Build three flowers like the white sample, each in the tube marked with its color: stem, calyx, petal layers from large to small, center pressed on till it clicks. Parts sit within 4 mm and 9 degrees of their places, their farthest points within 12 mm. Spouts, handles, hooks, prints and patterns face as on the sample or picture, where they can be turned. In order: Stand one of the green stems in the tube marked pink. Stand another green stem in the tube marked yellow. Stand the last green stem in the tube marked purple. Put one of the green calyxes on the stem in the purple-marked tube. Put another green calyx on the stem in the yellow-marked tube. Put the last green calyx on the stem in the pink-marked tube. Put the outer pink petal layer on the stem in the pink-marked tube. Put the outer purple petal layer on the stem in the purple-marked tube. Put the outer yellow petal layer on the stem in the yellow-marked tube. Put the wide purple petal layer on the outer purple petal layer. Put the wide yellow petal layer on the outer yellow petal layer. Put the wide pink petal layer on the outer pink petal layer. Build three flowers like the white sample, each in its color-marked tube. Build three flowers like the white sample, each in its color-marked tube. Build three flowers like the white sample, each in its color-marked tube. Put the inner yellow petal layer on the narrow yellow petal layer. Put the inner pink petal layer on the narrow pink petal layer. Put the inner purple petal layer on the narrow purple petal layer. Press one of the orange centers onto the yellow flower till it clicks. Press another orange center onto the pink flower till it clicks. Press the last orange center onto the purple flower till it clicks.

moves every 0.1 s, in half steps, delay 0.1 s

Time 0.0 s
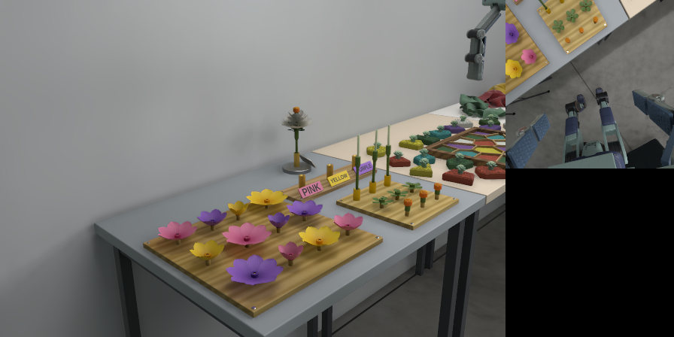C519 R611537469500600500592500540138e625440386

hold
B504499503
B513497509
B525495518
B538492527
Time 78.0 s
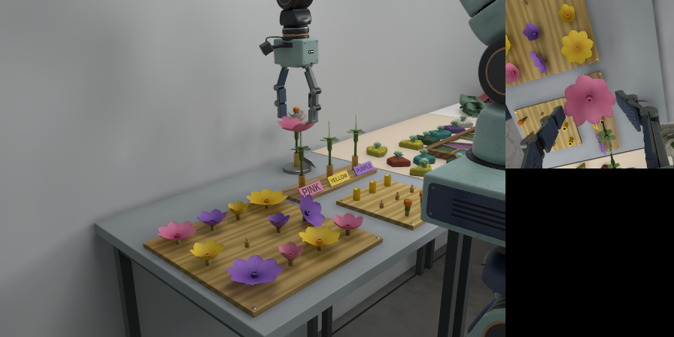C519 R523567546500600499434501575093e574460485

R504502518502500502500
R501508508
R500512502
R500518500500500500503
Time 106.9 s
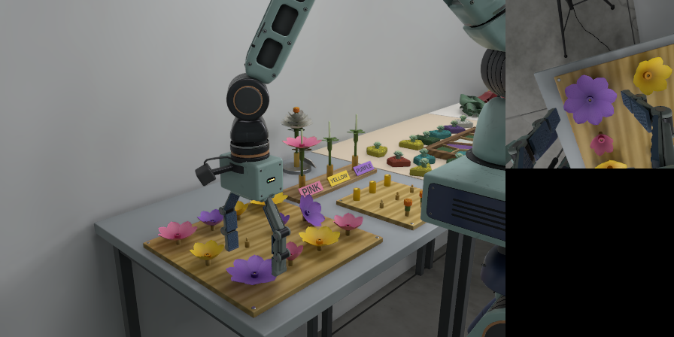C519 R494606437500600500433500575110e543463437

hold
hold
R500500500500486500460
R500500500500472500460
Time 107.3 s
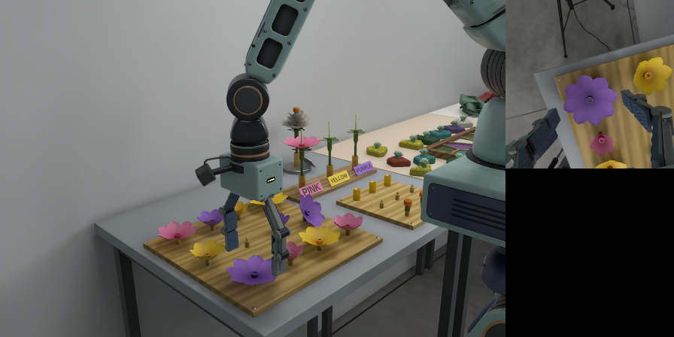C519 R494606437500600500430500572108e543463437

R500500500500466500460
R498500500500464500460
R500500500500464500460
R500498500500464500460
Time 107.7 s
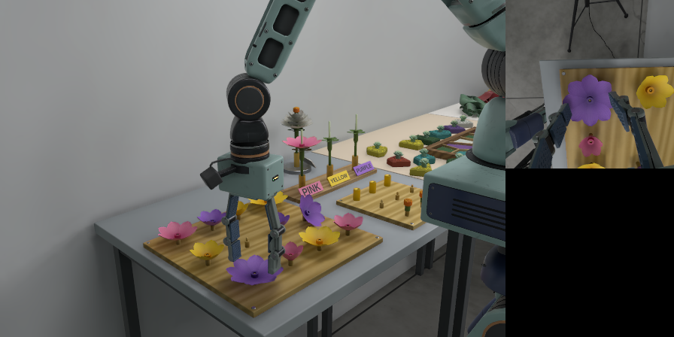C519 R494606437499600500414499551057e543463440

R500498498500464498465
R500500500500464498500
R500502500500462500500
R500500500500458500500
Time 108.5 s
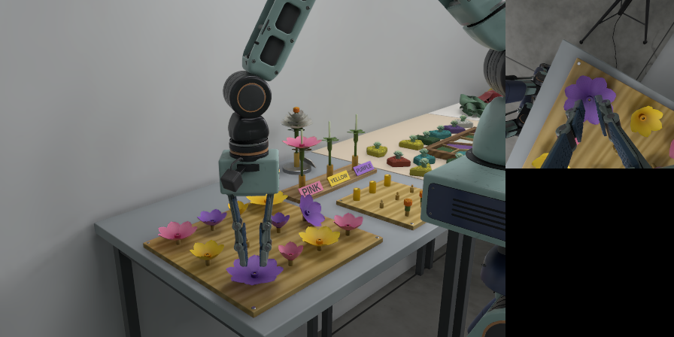C519 R494605437500600501400500506022e543463445

hold
hold
R500508502
R500518502
R500526500
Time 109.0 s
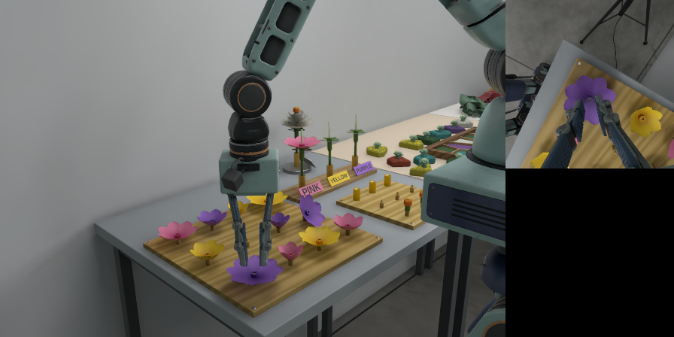C519 R494606437500600501400500506022e542464445

R500528500498500500500
R500524500
R500514500
R502512500
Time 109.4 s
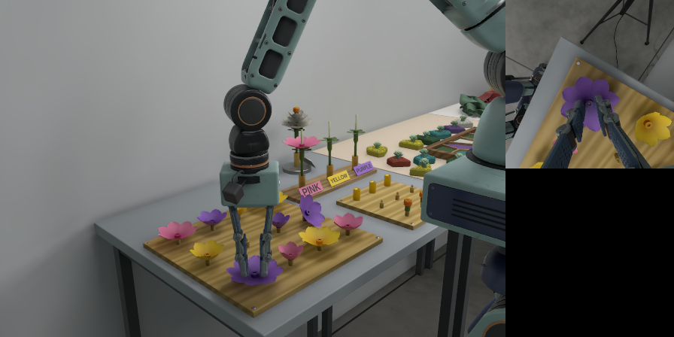C519 R494611437500600500400500506021e540466446

hold
hold
R502510500500500498490
hold
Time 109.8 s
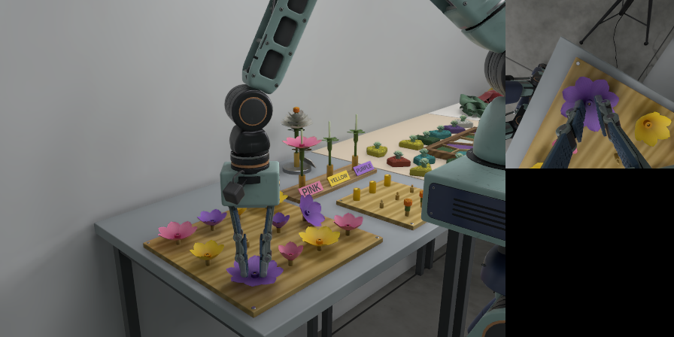C519 R494611437499600500400499506021e540466446

hold
R500510500
R500510500500500500496
hold
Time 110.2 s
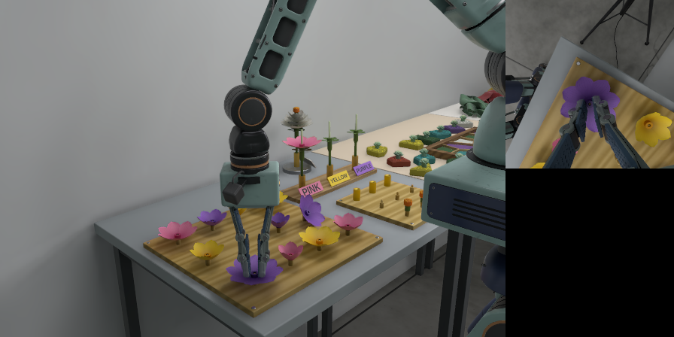C519 R494611437500600500400500506014e539466446

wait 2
R500508500
R500504500
R500502500
R500498500
R500494500
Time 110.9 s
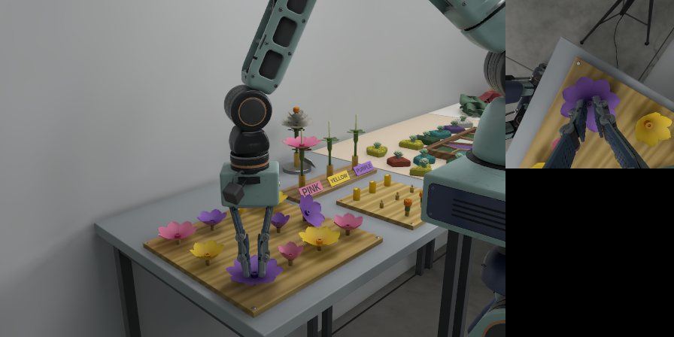C519 R494611437500600500400500506014e540466446

R500488500
R500486500
R500484500
R500480500
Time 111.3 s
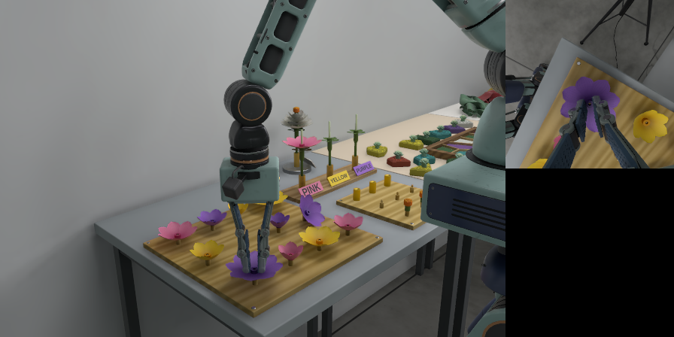C519 R494608437500600500400500506014e542464446

R500478500
R500484500
hold
hold
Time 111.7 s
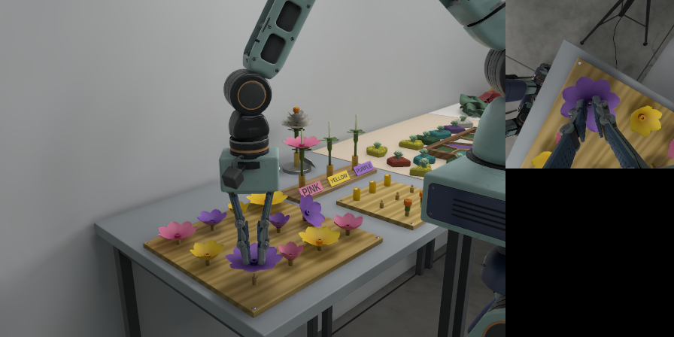C519 R494605437500600500400500506014e544462446

hold
R508496515
R517490534500502500500
R530480558500506500500e529478520
R541476575500510500500e540474527
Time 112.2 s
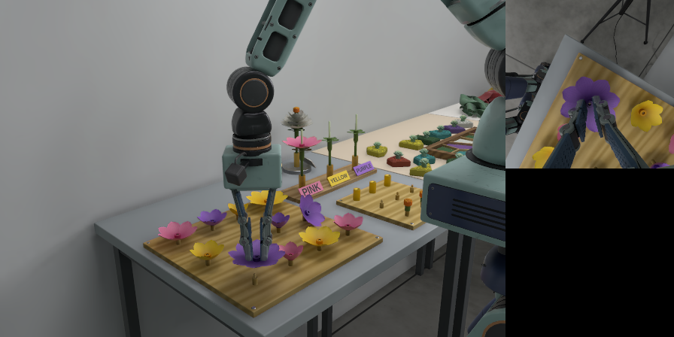C519 R497603442500600500400500507014e547460449

R544474585500512500500
R546472589500514498500
R546472589502516498500
R547472591502518498500
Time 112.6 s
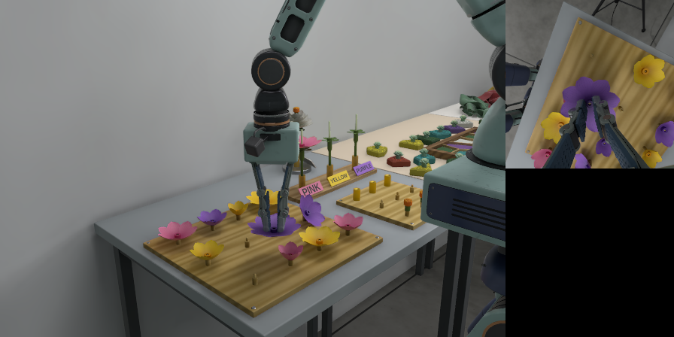C519 R505598459499600499401500516014e555456456

R547472591500518500500
R547474591500516500500
R547474591502516498500
R544474589502516498500
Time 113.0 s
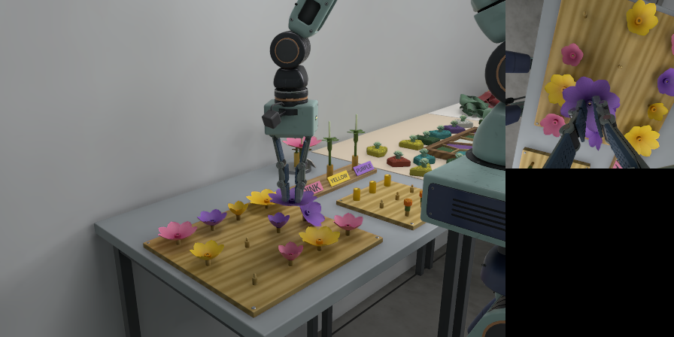C519 R515592479499600499404500528014e566452462

R547474591500518500500
R547474591500518500500
R547472591502516500500
R544474589502516498500
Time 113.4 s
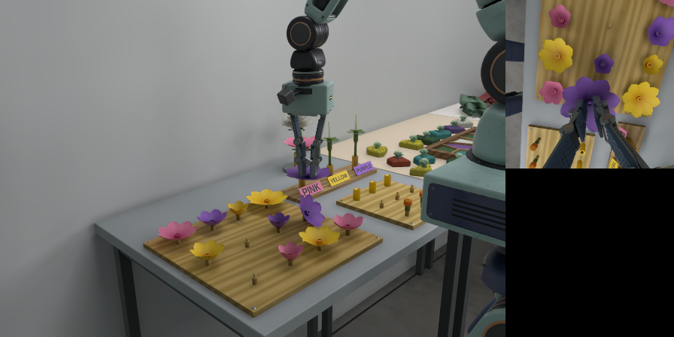C519 R527585502500600499409500542014e576450468

R545474591502516498500
R547476591500516500500
R547478591500516500500
R547476591502516500500e509508525
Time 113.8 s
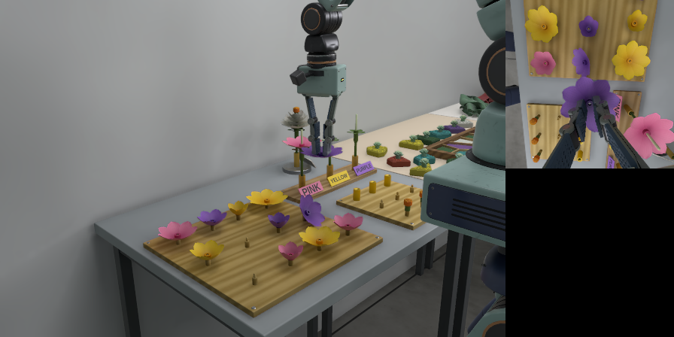C519 R536580519500600500414500552014e579450472

R547476593502518500500e507510525
R545478591500518500500
R547478593500516500500
R547478593502516500500
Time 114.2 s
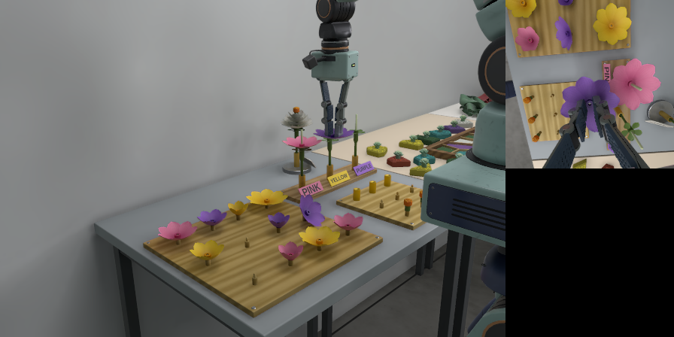C519 R547574542500600499423500564014e583454481

R547480591502516500500
R547482593502516498500
R547486591502514498500
R542488585502510500500
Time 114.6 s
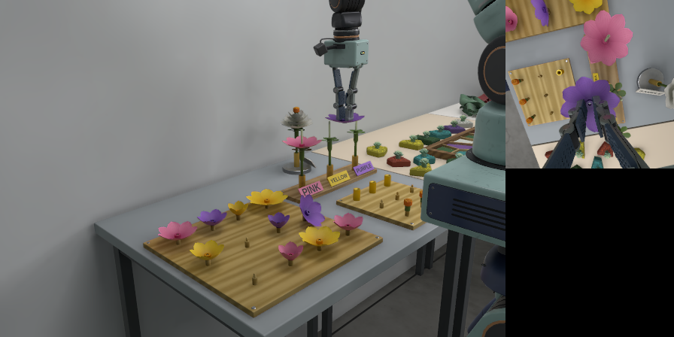C519 R558569563500600499431501573014e585460491

R531496564
R522502543502502500500
R511502521
hold
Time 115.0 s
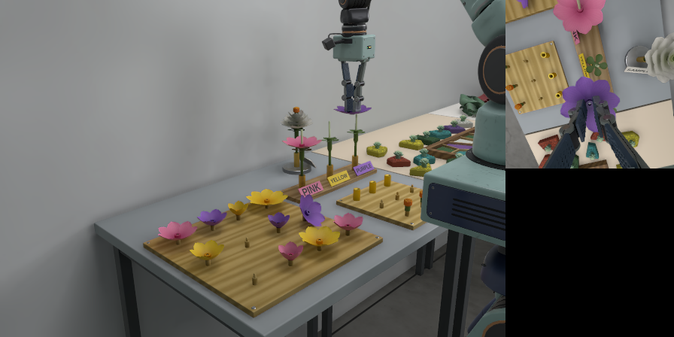C519 R564569575500600500434500575014e586465497

hold
hold
R506502515
R513502533
